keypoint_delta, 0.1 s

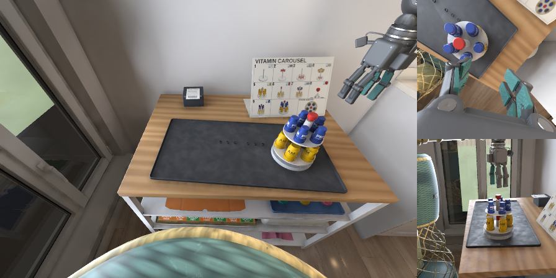R 457 262 450, 0 100 2, 97 0 26, 70. Camera 1371, 0 71 70, 100 0 0

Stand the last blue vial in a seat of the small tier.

done
